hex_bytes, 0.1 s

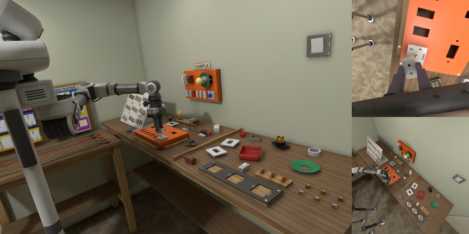R -135 350 1100, 0 100 -1, 50 1 87, 25. Base. Camera 465, -3 26 96, 99 13 0

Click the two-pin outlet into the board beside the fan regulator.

87889980C7E77FF582E22800800800
